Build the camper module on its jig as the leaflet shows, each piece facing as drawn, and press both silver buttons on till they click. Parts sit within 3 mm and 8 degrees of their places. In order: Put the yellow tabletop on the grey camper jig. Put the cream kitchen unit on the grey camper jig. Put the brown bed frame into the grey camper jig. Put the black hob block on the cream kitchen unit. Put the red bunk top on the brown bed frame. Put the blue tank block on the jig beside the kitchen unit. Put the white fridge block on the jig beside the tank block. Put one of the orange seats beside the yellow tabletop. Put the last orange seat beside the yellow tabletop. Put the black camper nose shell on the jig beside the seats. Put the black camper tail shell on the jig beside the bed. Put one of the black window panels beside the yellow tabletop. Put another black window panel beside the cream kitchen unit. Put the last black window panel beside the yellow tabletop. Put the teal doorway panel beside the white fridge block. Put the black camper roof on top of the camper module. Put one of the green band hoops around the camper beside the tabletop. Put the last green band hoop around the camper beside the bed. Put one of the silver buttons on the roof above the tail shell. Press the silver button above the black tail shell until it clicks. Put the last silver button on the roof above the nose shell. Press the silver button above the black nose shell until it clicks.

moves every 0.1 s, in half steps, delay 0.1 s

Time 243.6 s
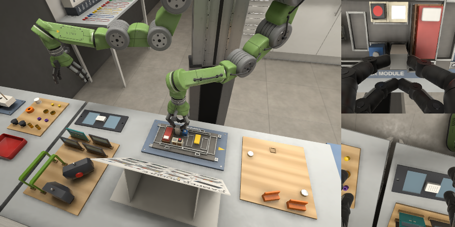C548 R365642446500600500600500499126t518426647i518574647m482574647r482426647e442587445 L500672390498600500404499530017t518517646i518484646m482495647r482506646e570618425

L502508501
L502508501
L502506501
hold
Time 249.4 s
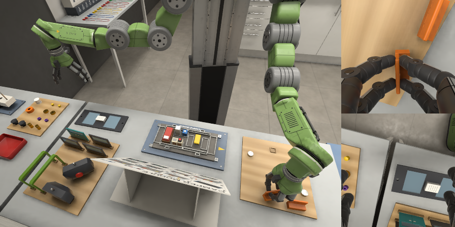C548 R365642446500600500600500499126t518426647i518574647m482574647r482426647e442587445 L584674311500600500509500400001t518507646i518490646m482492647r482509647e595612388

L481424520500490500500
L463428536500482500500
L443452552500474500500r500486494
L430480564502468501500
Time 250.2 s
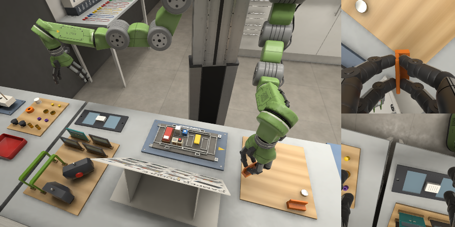C548 R365642446500600500600500499126t518426647i518574647m482574647r482426647e442587445 L560660332500600499546499411001t518507646i518490646m482492647r482509647e587617402

L425500570502464501500
L425498570502464501500
L425500570502466501500
L426500568502466501500
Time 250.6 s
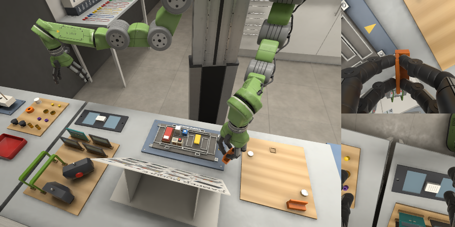C548 R365642446500600500600500499126t518426647i518574647m482574647r482426647e442587445 L543660347501600499568499427001t518507646i518490646m482492647r482509647e582620410

L426500568502466501500
L424498568501466503500
L426498568501464503500
L426500568502464501500
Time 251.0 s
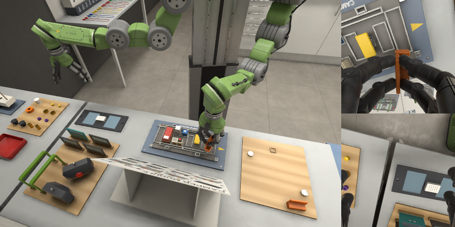C548 R365642446500600500600500499126t518426647i518574647m482574647r482426647e442587445 L526660362500600499585499447001t518507646i518490646m482492647r482509647e577621415

L426510567500466500500
L433524561499470502500
L455542544501478503500
L477556525501488503500
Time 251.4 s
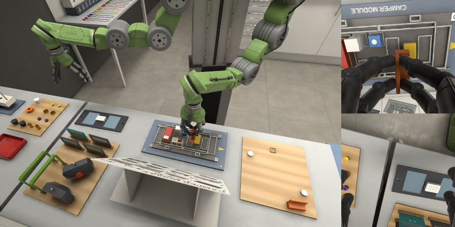C548 R365642446500600500600500499126t518426647i518574647m482574647r482426647e442587445 L511667375501600500595499468001t518507646i518490646m482492647r482509647e571624419

L491550511501494503500
L501532503
L504514502
hold
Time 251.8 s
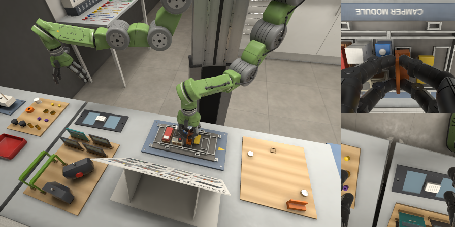C548 R365642446500600500600500499126t518426647i518574647m482574647r482426647e442587445 L510673375500600500595500469001t518507646i518490646m482492647r482509647e572626420

hold
L504500502498502499500
L504502500
L504506502
L502510501
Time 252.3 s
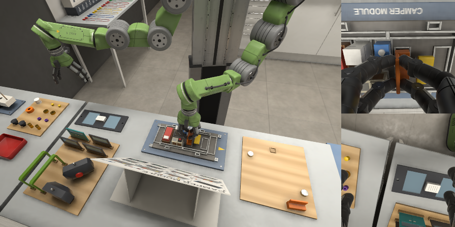C548 R365642446500600500600500499126t518426647i518574647m482574647r482426647e442587445 L511674375501600499595499469001t518507646i518490646m482492647r482509647e572626420

L502510501498500499500
L502506501
hold
hold
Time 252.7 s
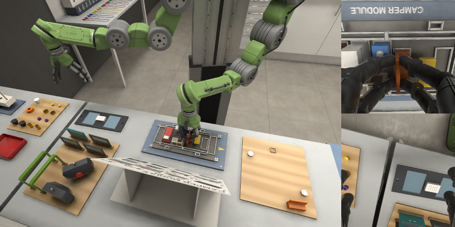C548 R365642446500600500600500499126t518426647i518574647m482574647r482426647e442587445 L511676375501600499595499469001t518507646i518490646m482492647r482509647e572626420

hold
L504500502t500496498i500506498m500507497r500492497
L504502502t500501500i500501500m500501500r500499500
Li500499500m500499500r500501500
Lt500501500i500498500m500499500r500502500
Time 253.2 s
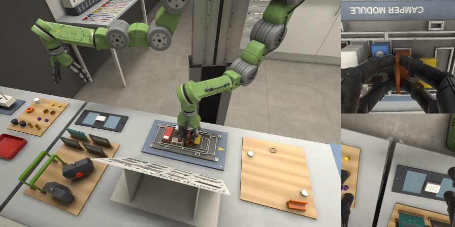C548 R365642446500600500600500499126t518426647i518574647m482574647r482426647e442587445 L511676375501600499595499469004t518509647i518488646m482490647r482510647e572626420

Lt500502500i500498500m500498500r500502500
L501498503t500503500i500497500m500498500r500503500
L501486503t500503500i500497500m500497500r500503500
L504472500500502500500
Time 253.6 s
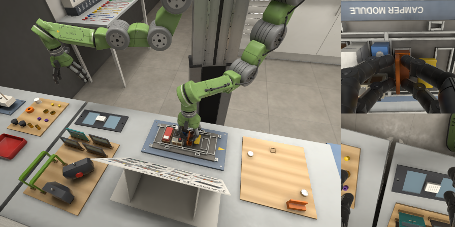C548 R365642446500600500600500499126t518426647i518574647m482574647r482426647e442587445 L511674375501600499595499468010t518512647i518485646m482487647r482513647e572626420

L518460488500508500500t500505500i500495500m500495499r500505499
L536454476500516500500t500505500i500497500
L559462458500526500500i500499500r500503500
L576478443500532500500
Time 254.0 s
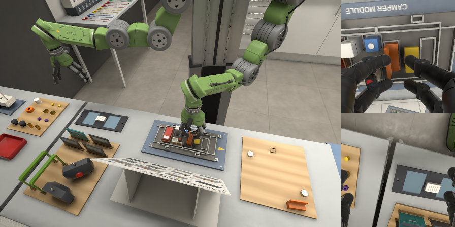C548 R365642446500600500600500499126t518426647i518574647m482574647r482426647e442587445 L520666368500600498589499455018t518517647i518482646m482483646r482517647e575625419

L586490436501536498500
L586496434501538498500
L586498434500538500500
L586498436500538500500
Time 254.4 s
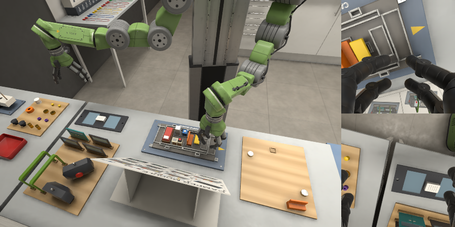C548 R365642446500600500600500499126t518426647i518574647m482574647r482426647e442587445 L536665355500600499575500434018t518517647i518483646m482483646r482517647e582624415

L585498438499536497500
L585500438499536497500
L586500436498538499500
L586498434500538500500
